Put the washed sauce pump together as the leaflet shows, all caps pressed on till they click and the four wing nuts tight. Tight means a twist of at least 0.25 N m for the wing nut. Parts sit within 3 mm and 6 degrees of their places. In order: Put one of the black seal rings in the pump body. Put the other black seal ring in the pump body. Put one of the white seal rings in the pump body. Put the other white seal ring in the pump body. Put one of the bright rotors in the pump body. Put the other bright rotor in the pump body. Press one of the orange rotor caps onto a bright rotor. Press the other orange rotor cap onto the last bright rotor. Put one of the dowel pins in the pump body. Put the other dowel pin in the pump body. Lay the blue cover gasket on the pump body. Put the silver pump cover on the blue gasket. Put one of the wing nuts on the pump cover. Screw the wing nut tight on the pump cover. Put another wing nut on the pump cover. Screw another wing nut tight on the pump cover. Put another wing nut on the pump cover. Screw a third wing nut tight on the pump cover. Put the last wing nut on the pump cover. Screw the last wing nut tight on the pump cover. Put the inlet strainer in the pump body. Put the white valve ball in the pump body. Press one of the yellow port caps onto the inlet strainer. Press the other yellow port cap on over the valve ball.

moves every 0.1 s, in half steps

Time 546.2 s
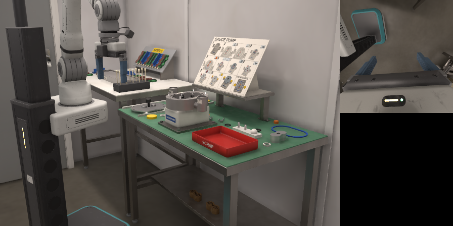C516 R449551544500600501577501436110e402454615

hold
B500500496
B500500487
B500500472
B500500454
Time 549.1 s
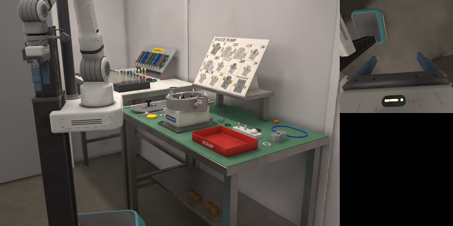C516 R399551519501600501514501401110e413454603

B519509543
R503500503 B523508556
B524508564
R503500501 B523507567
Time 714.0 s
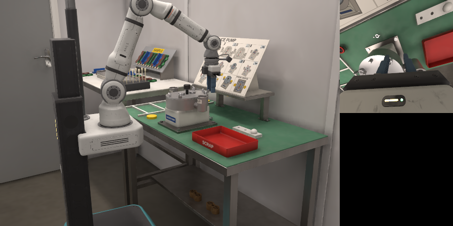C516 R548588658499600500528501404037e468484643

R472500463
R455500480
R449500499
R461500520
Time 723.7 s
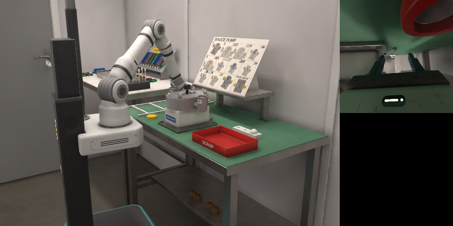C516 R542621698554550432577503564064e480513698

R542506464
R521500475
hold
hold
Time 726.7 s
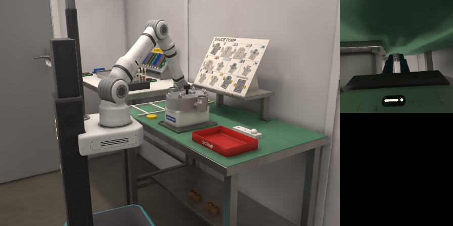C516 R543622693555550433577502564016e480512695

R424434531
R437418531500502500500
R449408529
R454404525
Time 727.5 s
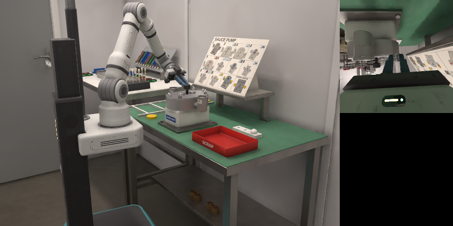C516 R518586701554550433577501563016e456491681

R433440439500518500500
R438452422498524501500
R446458409498528501500
R452460402500528500500
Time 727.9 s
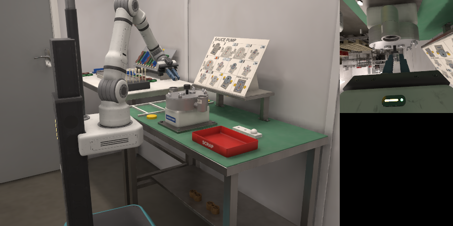C516 R505575686543550425586502551016e448483667

R460468402500522500500
R468482405497514499500
R476512421
R485546446
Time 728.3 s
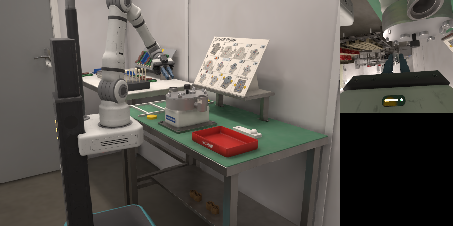C516 R498572667536550421591501542016e443479654

R491564469500502500500
R498562488
R499544498
R500520500
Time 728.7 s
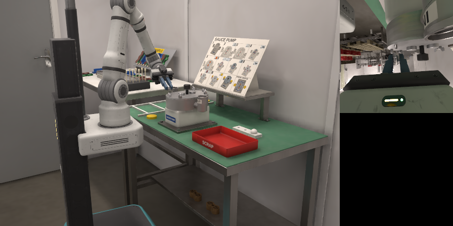C516 R497584663535549420591501541016e447481660

hold
hold
hold
R501502502
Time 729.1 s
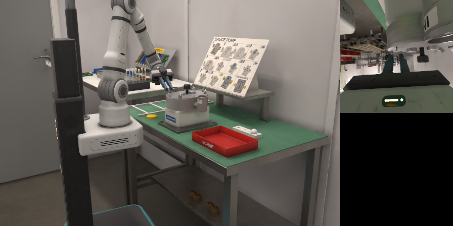C516 R497584663535550420591501541016e447481660

R499502503
R499504503
R499506503
R500508500
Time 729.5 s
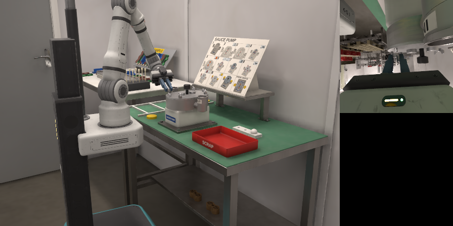C516 R496585663535550420591501541016e447482661

R500510500
R500508500
R500506500
R498504501
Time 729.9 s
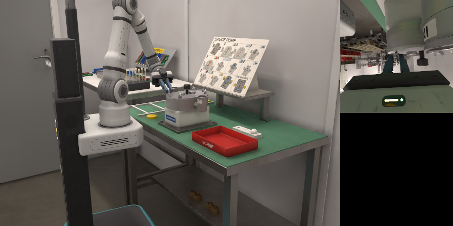C516 R497587663535549420591501541016e448482663

R498502501
hold
hold
R500500500
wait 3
R500500500500500500521
hold
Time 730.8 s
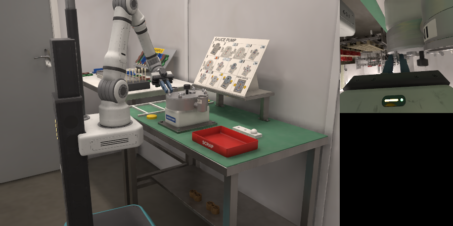C516 R497587663535549420591501541017e448482663

hold
hold
hold
hold
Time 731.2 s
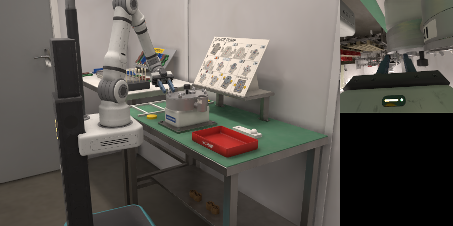C516 R497587663535549420591501541037e448482663

R500494500
R500478500
R498464501507502502500
R499458503520504510500
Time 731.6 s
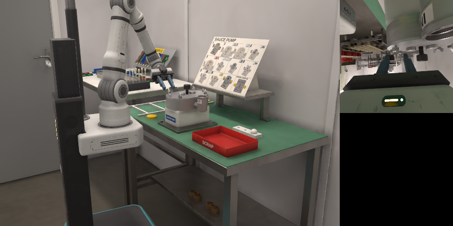C516 R496582663534553422592501540037e446481659

R501458502540508517500
R504464501557510524500
R499476498569512526500
R491492493573512525500
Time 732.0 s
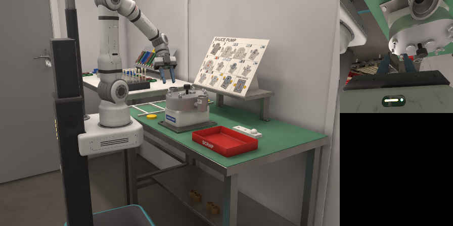C516 R496576663516585451594502533037e433477638

R485512493572512523500
R486534503571512521500
R494544513562510518500
R500542511540508511500
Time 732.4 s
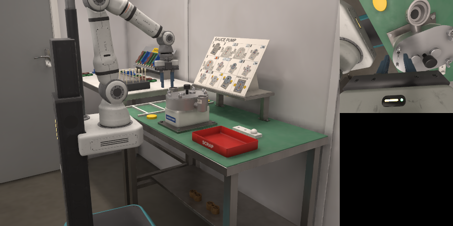C516 R494583664500600495597501525037e422478631

R500532506518504504500
hold
hold
R500500500500500500500
hold
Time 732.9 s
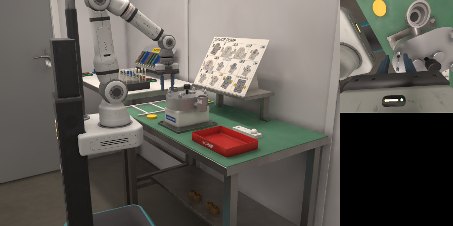C516 R494586665499600500597501524037e423478632

R499500492
R494500472
R487500462
R475500471
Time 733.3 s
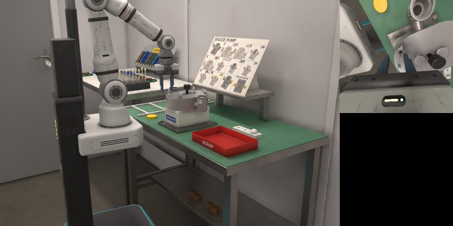C516 R493586660499600500597501524037e419478632

R465500491
R460502514
R468500535
R488500549
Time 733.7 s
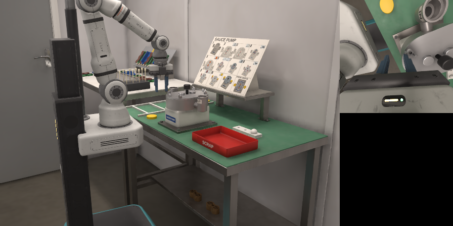C516 R486586662499600500597501524037e415479628

R509500548
R527500533
R538500510
R540500486
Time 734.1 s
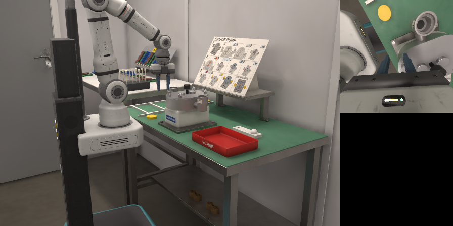C516 R490586668499600499597501524037e422478631

R532500465
R513500453
R491502452
R473500467
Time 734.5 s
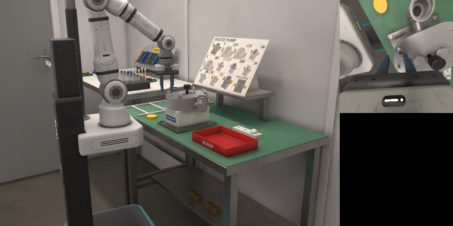C516 R493587661499600500597501525037e420478632

R464500489
R460500514
R468500535
R487500547
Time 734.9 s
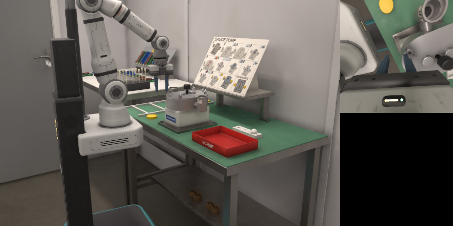C516 R486587662500600499597501524037e415479628

R507500549
R527500533
R538500510
R540500486
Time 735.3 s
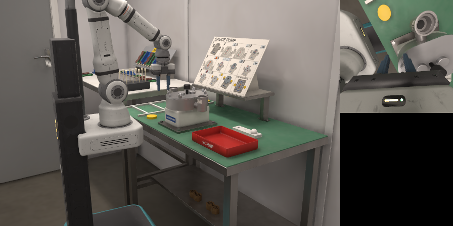C516 R490587668499600499597501524037e422478631

R530500466
R512500451
R491500452
R473500467
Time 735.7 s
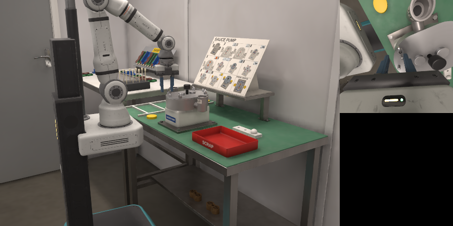C516 R493587660499600500597501525037e420478632

R464500489
R460500514
R468500535
R488500549
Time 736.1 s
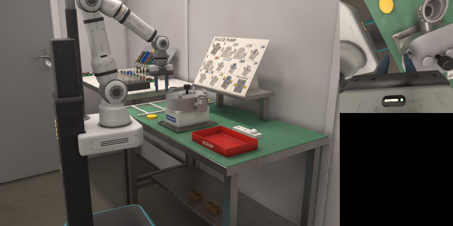C516 R486587662500600499597501524037e415479628

R507500549
R527502533
R535502509
R539500484
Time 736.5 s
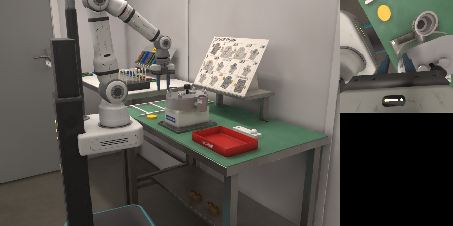C516 R490587668499600499597501524037e422478631

R530500466
R515500452
R493500451
R473500465
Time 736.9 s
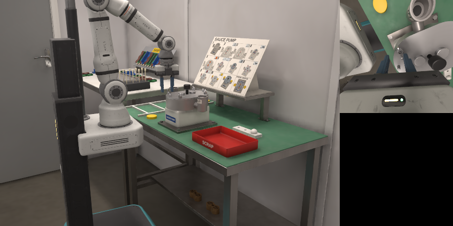C516 R493587660499600500597501525037e420478632

R462500490
R460500514
R470500534
R488500549
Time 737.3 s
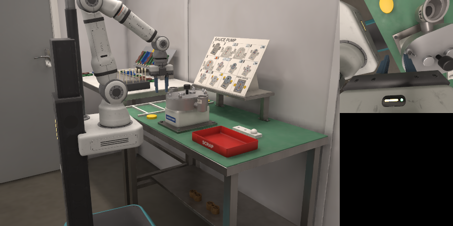C516 R486587662499600499597501524037e415479629

R507500549
R527500533
R537502508
R540502486
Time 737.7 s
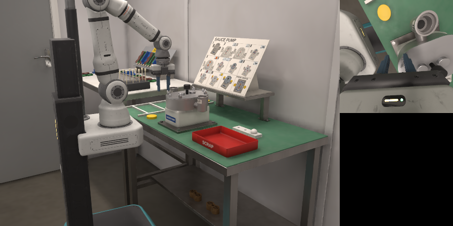C516 R490587668499600499597501524037e422478631

R534502475
R525506480
R516510492
R506514500
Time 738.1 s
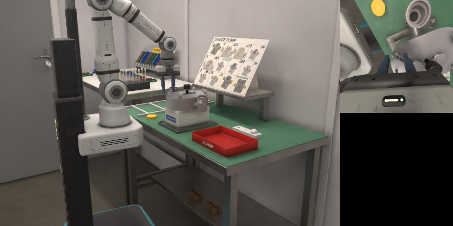C516 R495589665499600500597501525037e426478634

R503512501
R500508500
R500502500
hold
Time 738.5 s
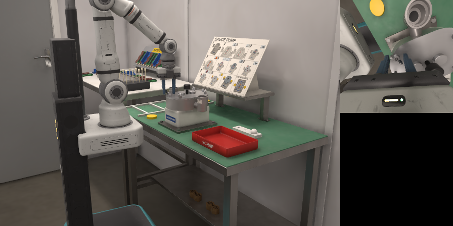C516 R496591665499600500597501524037e427478634

hold
R500500500500500500472
hold
hold
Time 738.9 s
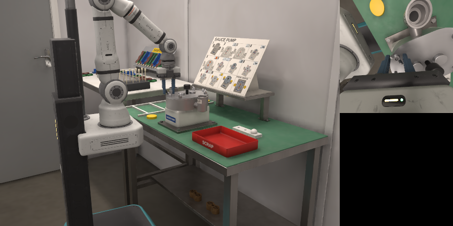C516 R495591665499600500597501524029e427478634

hold
hold
hold
R500500500500512500500
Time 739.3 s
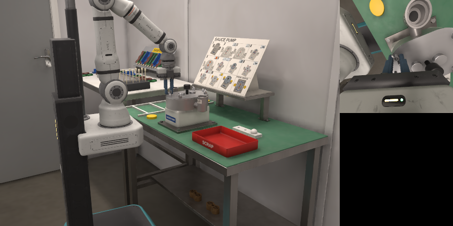C516 R496591665499600500597501524016e427478634

R500500500500544500500
R500500500500572500500
R500500500500582500500
R500500500500584500500
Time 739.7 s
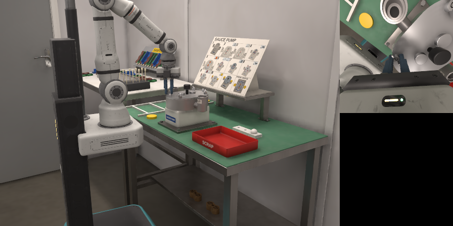C516 R496591665499600500597501474016e427478634

R500500500500584500500
R498500501500584500500
R498500501500586500500
R498500501500586500500
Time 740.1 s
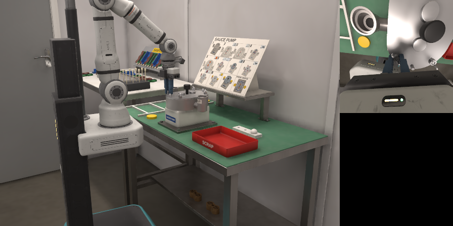C516 R496591665499600500564500423016e427478634

R498500501500586500500
R498500501500580500500
R498500501502568499500
R498500501502552499500
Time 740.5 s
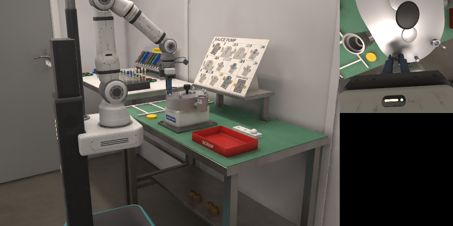C516 R496591665499600500519500402017e427478634

R498500501501536502500
R498500501501526502500
R498500501500522500500
R498500501500522500500
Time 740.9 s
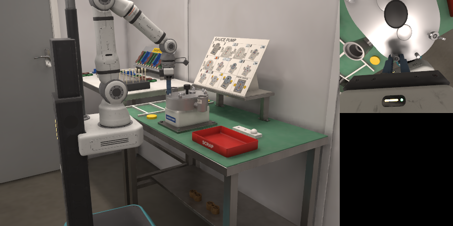C516 R496591665499600500504500400017e427478634

R498500501500522500500
R498500501500522500500
R498500501500522500500
R498500501500522500500
